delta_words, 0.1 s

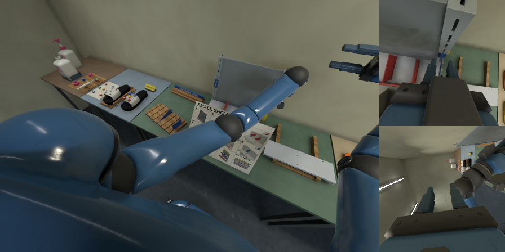R 478 179 418, -82 7 57, 10 99 2, 40. L 457 425 554, 31 76 56, 88 0 -48, 28. Base. Camera 746, 0 79 62, 100 0 0

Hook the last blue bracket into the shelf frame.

R right 0 L left 31 up 17 tipright 1 B500500500
